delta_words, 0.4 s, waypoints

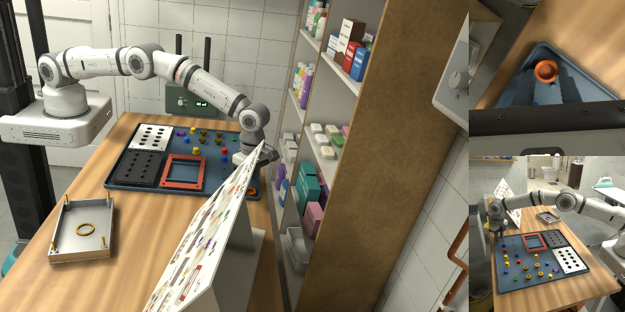R 105 591 839, 6 100 -7, -74 0 -67, 31. Base. Camera 614, 5 50 86, 99 -10 0

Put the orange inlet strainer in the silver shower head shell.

R left 3 up 35 near 2 close 3 B500500500
